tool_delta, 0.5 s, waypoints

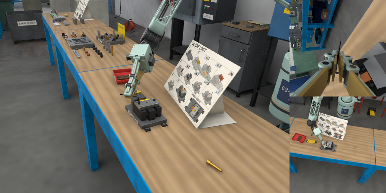R -60 465 903, -28 49 -82, 30 86 41, 4. Camera 580, 1 47 88, 100 -1 0

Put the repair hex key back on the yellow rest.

R499481483500500500496
